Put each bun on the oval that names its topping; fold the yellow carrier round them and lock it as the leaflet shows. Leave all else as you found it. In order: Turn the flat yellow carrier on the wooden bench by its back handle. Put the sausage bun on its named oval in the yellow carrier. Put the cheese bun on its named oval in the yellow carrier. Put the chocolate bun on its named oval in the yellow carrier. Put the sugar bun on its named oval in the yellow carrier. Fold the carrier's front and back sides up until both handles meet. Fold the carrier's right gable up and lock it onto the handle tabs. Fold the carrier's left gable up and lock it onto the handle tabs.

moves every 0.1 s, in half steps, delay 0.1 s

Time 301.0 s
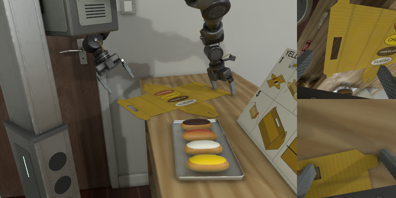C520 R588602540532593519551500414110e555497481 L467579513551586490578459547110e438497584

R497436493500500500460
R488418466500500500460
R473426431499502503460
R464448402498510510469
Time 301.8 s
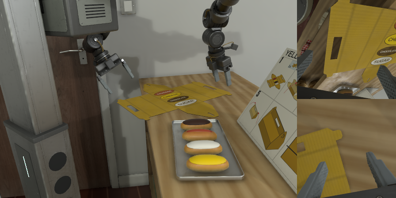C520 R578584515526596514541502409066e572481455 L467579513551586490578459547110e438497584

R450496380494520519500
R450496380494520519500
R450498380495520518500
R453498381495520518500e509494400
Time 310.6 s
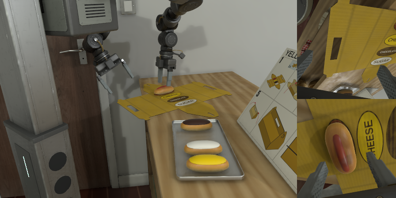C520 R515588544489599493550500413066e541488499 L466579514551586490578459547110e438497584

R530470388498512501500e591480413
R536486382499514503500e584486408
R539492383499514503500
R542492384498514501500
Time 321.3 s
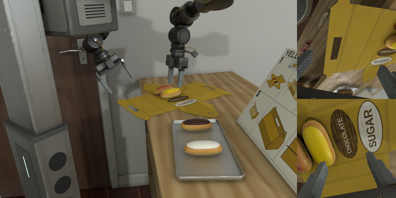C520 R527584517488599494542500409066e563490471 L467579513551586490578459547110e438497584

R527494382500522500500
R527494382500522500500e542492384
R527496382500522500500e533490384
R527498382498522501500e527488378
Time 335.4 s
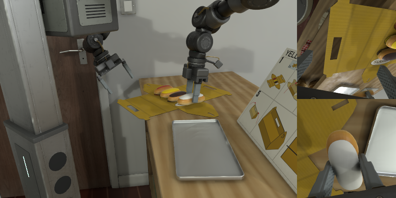C520 R536585479487599495535499406040e574489437 L467579513551586490578459547110e438497584

R504498618502476499500e481494616
R503502616502476499500
R502510604500482500500
R501520584500490500500
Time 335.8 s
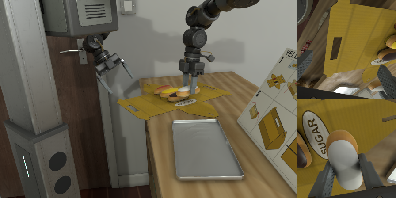C520 R537586501488599493548500413040e569489458 L467579513551586490578459547110e439497584

R501524562
R502524541
R502514521
hold
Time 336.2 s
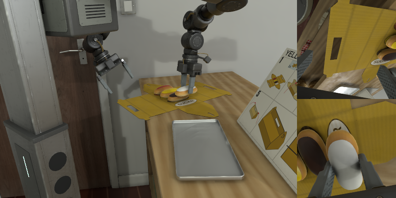C520 R537590511488599493550500413040e565492467 L467579513551586490578459547110e439497584

hold
hold
hold
R500524500
R500548500
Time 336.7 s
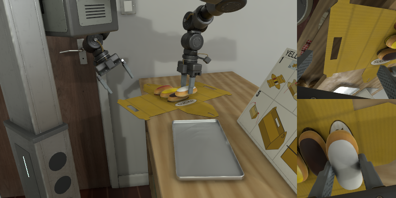C520 R537590511488599493550500413040e565493467 L467579513551586490578459547110e438497584

R499558498
R501548497500500500514
R501530497
R501512497
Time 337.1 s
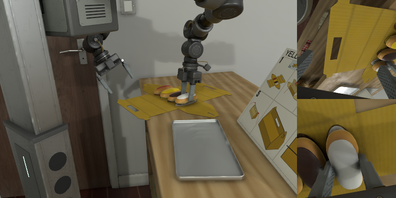C520 R537600511488599493550500413041e563499468 L467579513551586490578459547110e438497584

hold
hold
hold
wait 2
R500468500 L496516502500500500460
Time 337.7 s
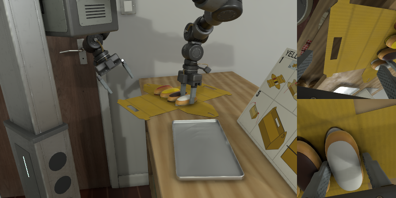C520 R537601510488599493550500413054e563499468 L467579513551586490578459547110e438497584

R506436504500500500540 L495534504500500500460
R535424521503500496540 L491550509500502500460
R565440537505500491540 L489554510500502500460e409570520
R593470555509500482536 L490556512500502500467e417562512
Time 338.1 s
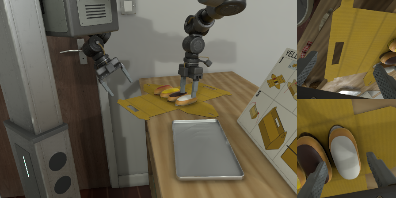C520 R541590513489599494550500413081e565491467 L466586514550586490579459546082e424509588

R608496561513500476500 L494554510e419562504
R615514562515500475500 L495548509e420562499
R616518564515500475500 L495538507e438546497
R612522566516500472500 L497520504e467524496
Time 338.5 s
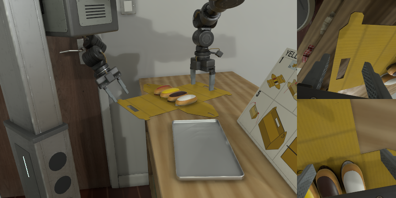C520 R561589524503600502550500413110e564489471 L464596516550586490579460546056e411520588

R608528563516500472500 L498508501e488508497
R595532554510500480500 L502500499500500500500e497502499
R579536544507500488500
R556534533
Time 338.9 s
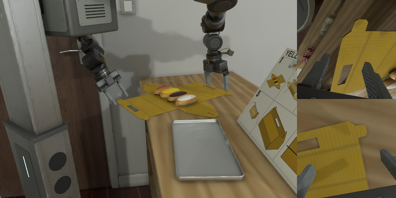C520 R581595536518598510550500413110e557494479 L464598516550586490579459545056e409521588

R537528522
R520518513
hold
hold
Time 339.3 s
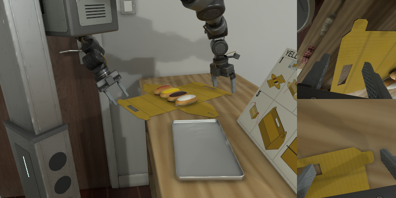C520 R588599540519597511550500413110e552499485 L464598516550586490579460545056e409521588

hold
hold
hold
R498508501 L509512500
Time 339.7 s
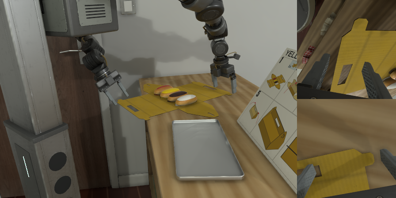C520 R588599540520597511550500413110e552499485 L464598516550586490579460545056e409521588

R498518501 L521524498
R497524499500498500500 L530532499
R500520500 L530530501
L519518502
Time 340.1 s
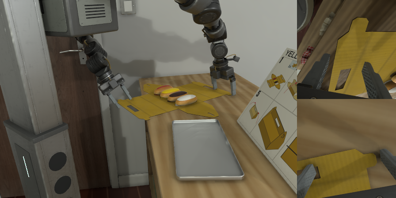C520 R588603540519597511550500414110e549502486 L469603516550586490579460546056e411523585

hold
hold
R498506501500500500483
hold
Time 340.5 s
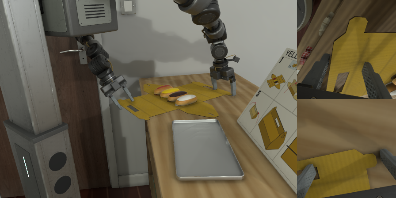C520 R588603540520597511550500414110e549502486 L470604516550586490579459545056e412523585

hold
hold
hold
hold
R500498500501500497493 L503496501
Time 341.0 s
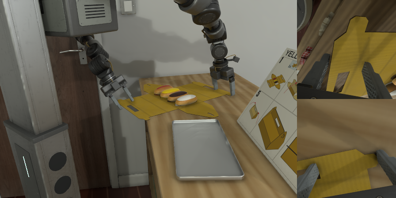C520 R588603540520597512550500414099e549502486 L470604516550586490579459545056e412523585

R500488500505500491500 L504488503
R500478500508500485500 L505478502499500498500
R499470498510500480500 L504470503
R496464495513500476500 L505466502e516476510
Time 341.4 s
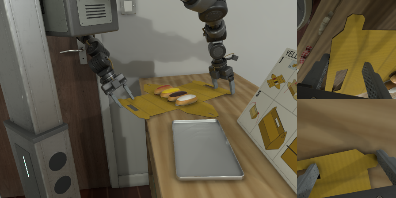C520 R588599540528594516550500413099e556498479 L470600517550586489579459546056e412522586

R492462497516500474500 L505464502500500500500
R489460496517500472500 L509460505
R488458495516500470500e523474473 L512458505
R486456494518500469500e519480475 L515454508500500500500
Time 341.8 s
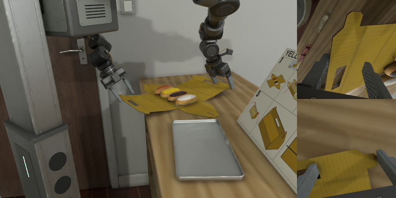C520 R587592539547584527550500413099e562494472 L471593518550586489580460545056e417515588

R482458491518498469504e515486480 L517454507
R480460490518498469500 L520454508499500503500
R479462488516498470500 L520456510
R477462489517498472500 L523456511499498503500
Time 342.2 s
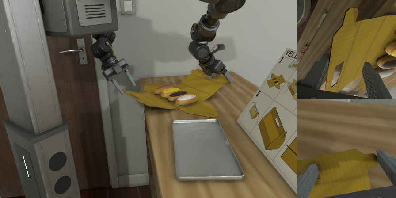C520 R584583537563568536550500413099e564492468 L474584519548587488580461545056e424506590

R477464489516500472500 L523460511499498503500
R477468489513500476500 L524464513499498503500
R481472489512500479500 L521470512497500504500
R488482493508500485500 L515480508
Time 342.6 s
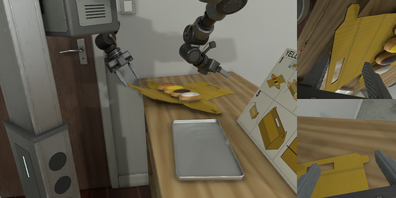C520 R579577535573553542550500414093e565493468 L478577522547587487581464546056e430497590

L506490504
hold
L500500500
hold
hold
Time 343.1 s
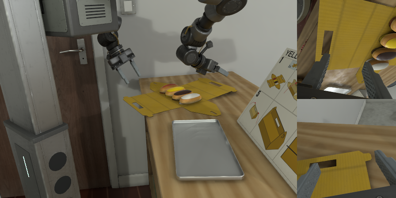C520 R579576535575550543550500413093e564493468 L479576522546588487581464546056e430495591

R508514503495502509517 L488518497502500499500
R519528506490502520500 L473538495501500497500
R529542508484504530500 L461556492503502496500
R530546512481504534500 L457562494
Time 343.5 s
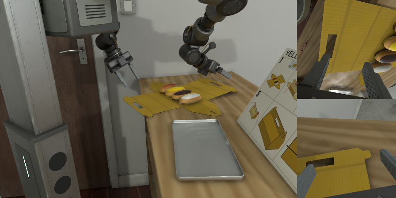C520 R582581536569560539549500413110e565493467 L476582521547587487581463546056e425503591

R530550512480504536500 L456564492503502496500
R530548512482504536500 L459560493e420572496
R529544510483504533500 L463554493502502495500e427558496
R524538508485504529500 L473542495e439546494
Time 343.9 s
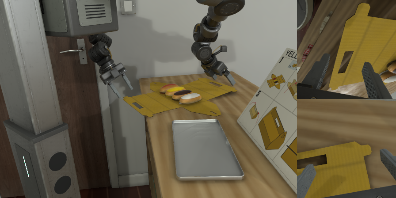C520 R588590538554579528546500411110e563495470 L468593520549586488581461544056e411516590

R518528505489504523500 L483524497
R511520504493502517500
R506510504
R503504501 L501500497
